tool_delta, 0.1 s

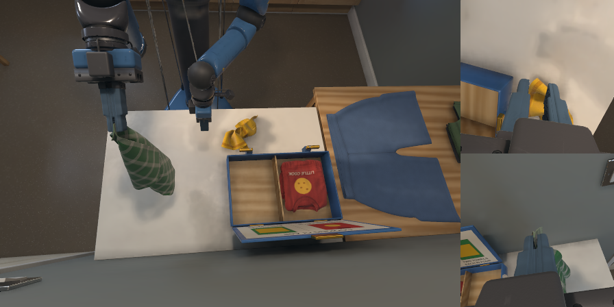R -175 395 181, 6 51 -86, -100 1 -7, 3. L -37 769 362, 1 98 -21, -7 21 98, 20. Base. Camera 947, 7 95 31, 100 -7 0

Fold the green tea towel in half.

R512498495500504500497 B500500500
